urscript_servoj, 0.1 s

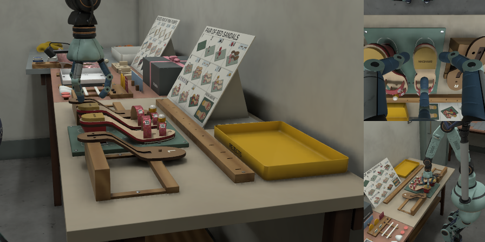R joints -13 14 139 -6 19 -41, 292 73 115, 1 0 -100, 50 86 0, 61, tips 0 -38 147, 33 19 147, -33 19 147. Torso joints 280. Base. Camera 191 -1159 377, 27 92 -27, 96 -28 1
servoj([-0.2329, 0.2514, 2.4273, -0.0974, 0.3289, -0.7204])
rq_move(146)
set_thumb([0.000, -0.038, 0.147])
set_index([0.033, 0.019, 0.147])
set_middle([-0.033, 0.019, 0.147])
set_torso([0.280])
set_base([0.000, 0.000, 0.0000])

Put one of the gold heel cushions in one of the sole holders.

servoj([-0.2346, 0.3157, 2.4217, -0.1219, 0.2771, -0.6965])
rq_move(145)
set_thumb([0.000, -0.039, 0.147])
